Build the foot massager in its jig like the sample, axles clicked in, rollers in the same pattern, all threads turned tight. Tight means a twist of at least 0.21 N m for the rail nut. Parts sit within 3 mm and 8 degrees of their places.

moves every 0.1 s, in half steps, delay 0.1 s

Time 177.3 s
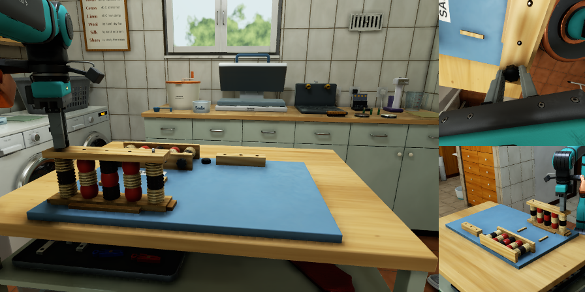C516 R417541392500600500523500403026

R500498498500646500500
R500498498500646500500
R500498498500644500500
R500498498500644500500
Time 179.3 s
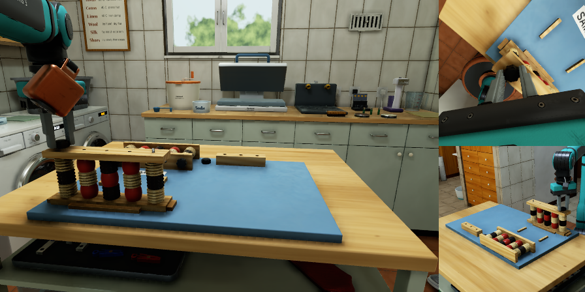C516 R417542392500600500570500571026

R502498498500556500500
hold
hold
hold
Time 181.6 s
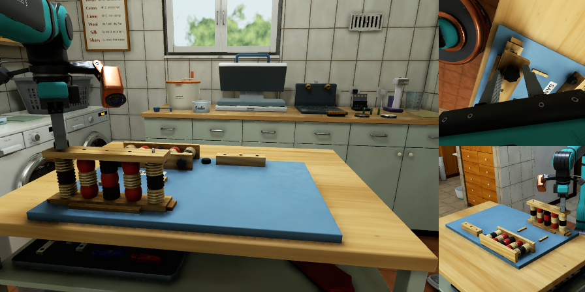C516 R417542392500600500434500575038

R500498498502362500500
R500498498502364500500
R502498498502364500500
R502496496500364500500
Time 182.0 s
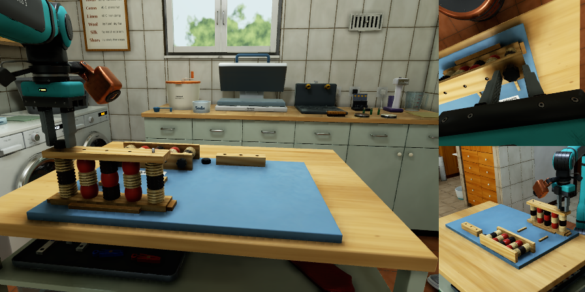C516 R417542392500600500401500516038

R502496498500362500500
R500498498500362500500
R500498498500362500500
R500498498500362500500
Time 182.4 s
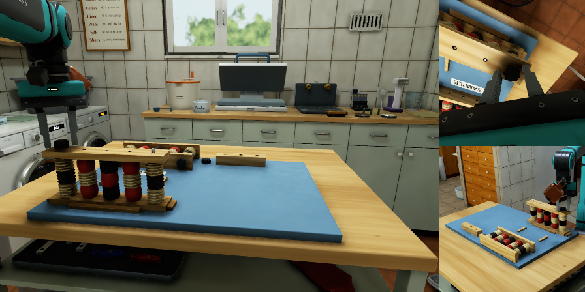C516 R417542392500600500419500442038

R500498498500362500500
R500498498500362500500
R500498498500362500500
R502498498500362500500
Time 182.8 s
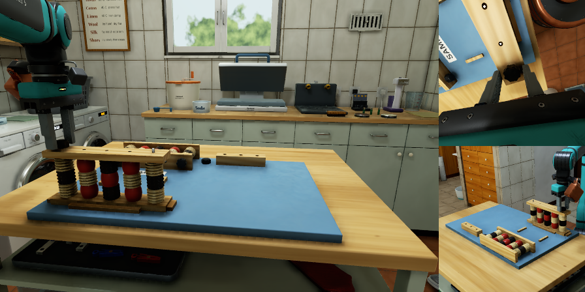C516 R417542392501600500484500401038

R502498498498364500500
R502498498498364500500
R500498498498364500500
R500498498500362500500
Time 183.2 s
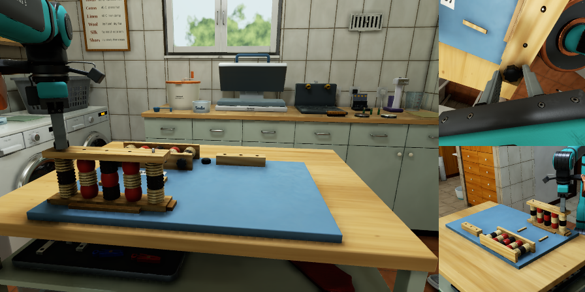C516 R417542392500600500558500418038

R500498498500386500500
R500498498500426500500
hold
hold
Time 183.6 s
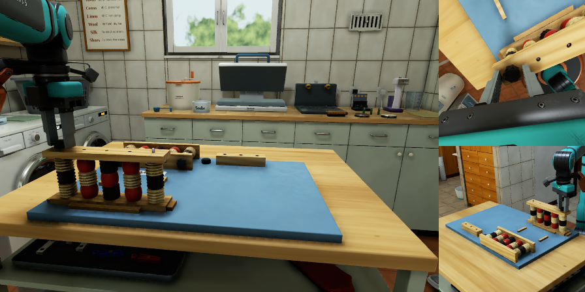C516 R417542392500600500594500466038

hold
hold
R500498498500502500462
hold
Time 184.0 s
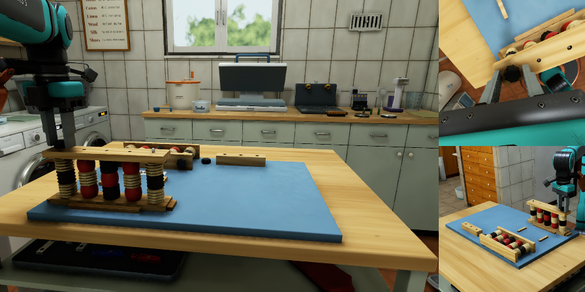C516 R417542392500600500594500467036

hold
hold
R500498498500506500500
R500498498500544500500
R500498498500586500500
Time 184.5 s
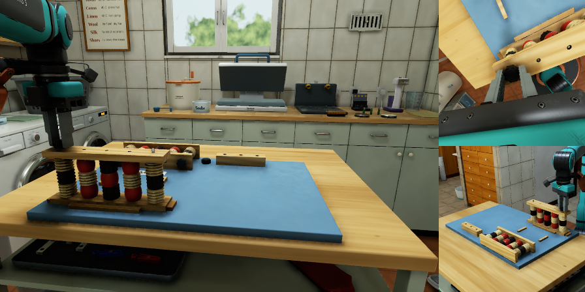C516 R417542392500600500594500466026

R500498498500620500500
R500498498500632500500
R500498498500636500500
R500498498500638500500
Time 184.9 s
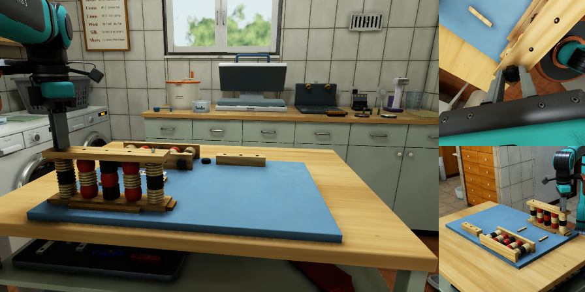C516 R417542392500600500554500416026

R500498498500638500500
R500498498502638500500
R500498498502638500500
R500498498502638500500
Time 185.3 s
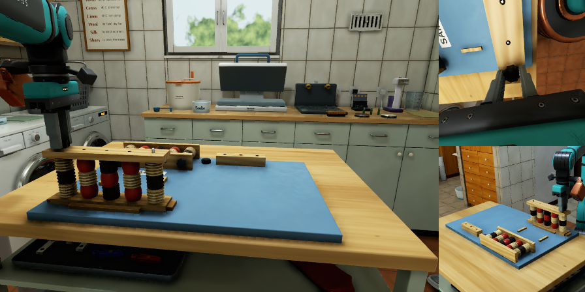C516 R417542392500600499488499401026

R500496498502638500500
R500496498502638500500
R500496498502638500500
R500496498500638500500
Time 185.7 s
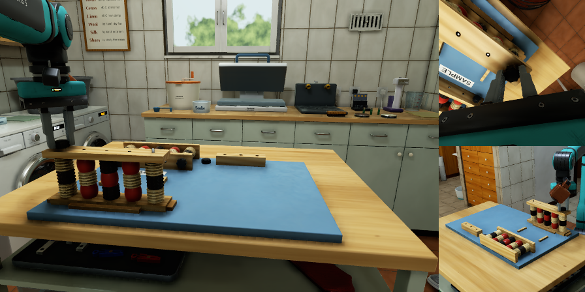C516 R417542392500600500421500438026

R500496498500638500500
R500496498500638500500
R500496498502638500500
R500496498500638500500
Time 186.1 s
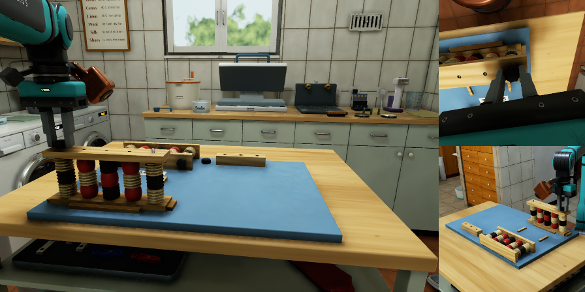C516 R417542392500600500401500512026

R500496498500638500500
R502496498500638500500
R502496498500636500500
R502496498500636500500
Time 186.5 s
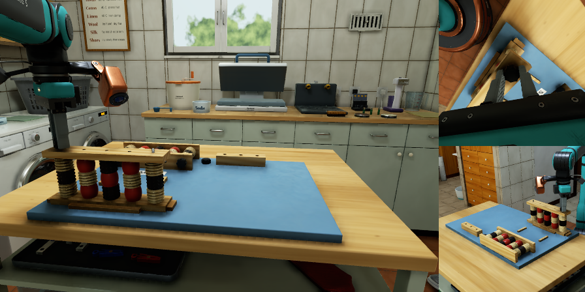C516 R417542392500600500439500579026

R502496498500638500500
R502496498500638500500
R502496498500638500500
R502496498500638500500
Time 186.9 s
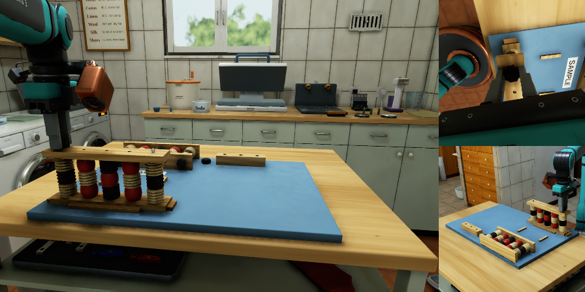C516 R417542392500600500512500599026

R500496498500638500500
R500496498500630500500
R500496498500594500500
R502496498500552500500
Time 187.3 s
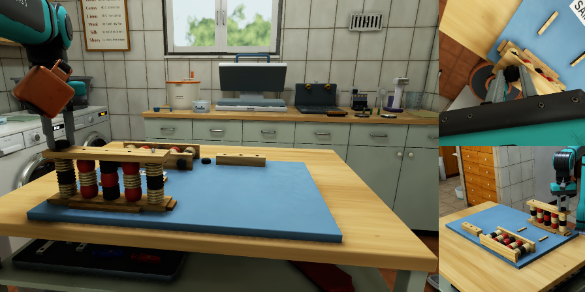C516 R417542392500600500583500555026

hold
hold
hold
hold
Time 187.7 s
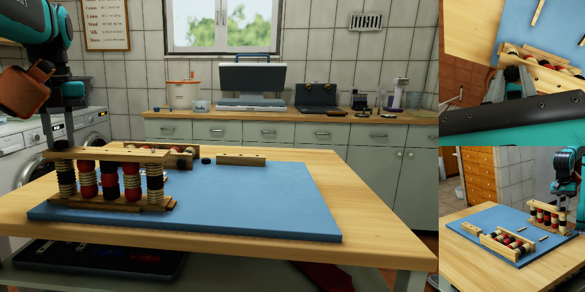C516 R417542392500600500590500543026

R500496498500500500512
hold
hold
hold
R500498498500476500500
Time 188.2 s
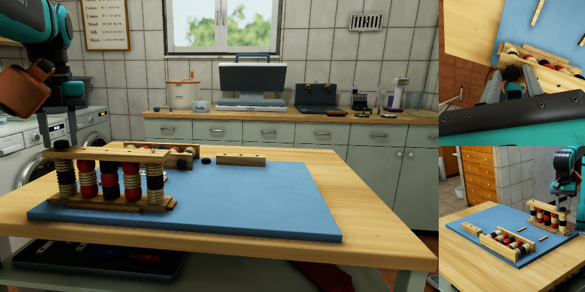C516 R417542392500600500590500543038

R502498498500434500500
R502498498500394500500
R502498498500372500500
R500498498500366500500
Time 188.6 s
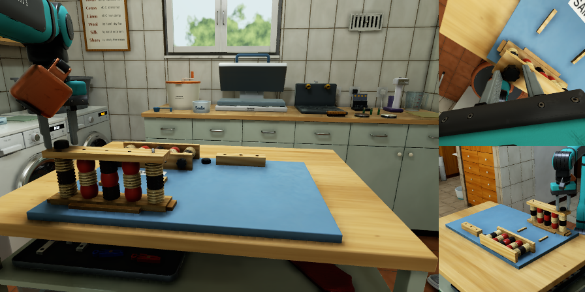C516 R417542392500600500568500573038

R500498498500364500500
R500498498502362500500
R500498498502362500500
R500498498502362500500
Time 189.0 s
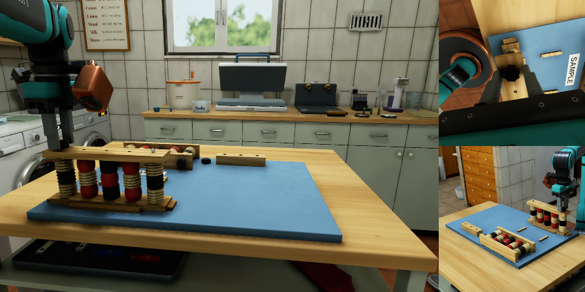C516 R417542393500600499498501600038

R500498496502362498500
R500498498502362498500
R500498496500362500500
R500498498500362500500
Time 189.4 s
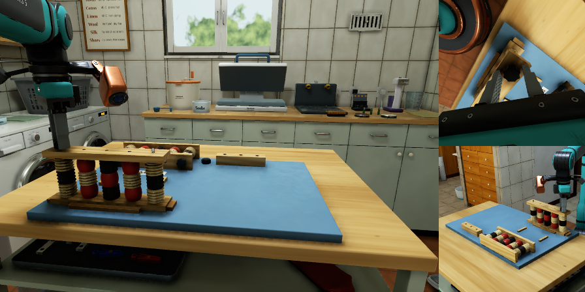C516 R417542392500600500421500561038

R500498498500362500500
R500498498502362500500
R502496498500364500500
R502498498500364500500
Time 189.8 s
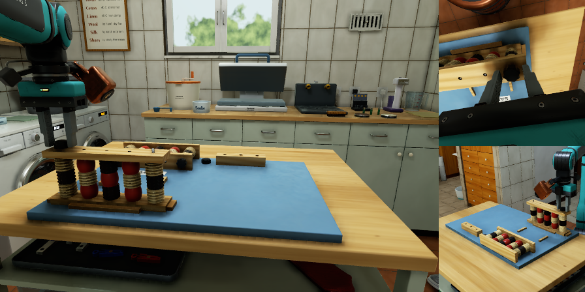C516 R417542392500600500400500497038

R502498498500364500500
R500498498500362502500
R500498498500362502500
R500498498500362500500
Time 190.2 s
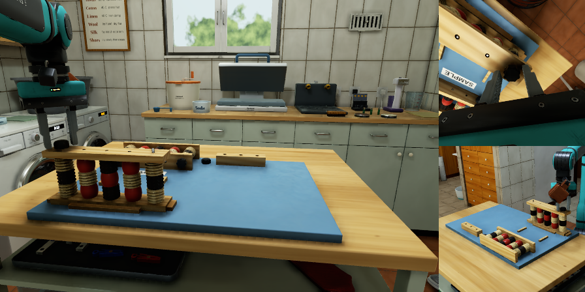C516 R417542392500600500431500428038

R500498498500362500500
R500498498500362500500
R502498498500362500500
R502498498500362500500
